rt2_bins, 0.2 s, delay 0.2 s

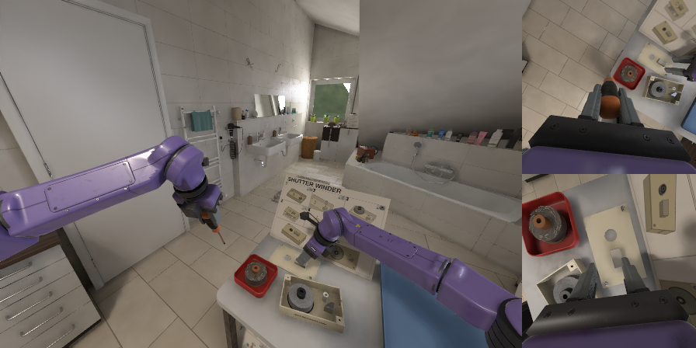R 639 -25 75, 17 37 -91, 90 -44 -1, 45. L 494 245 297, 39 0 -92, 0 -100 0, 29. Base. Camera 141 21 590, 90 21 -38, 23 -97 0

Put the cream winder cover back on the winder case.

0 128 128 126 128 128 128 132 128 128 128 128 128 128 255 128 128 128
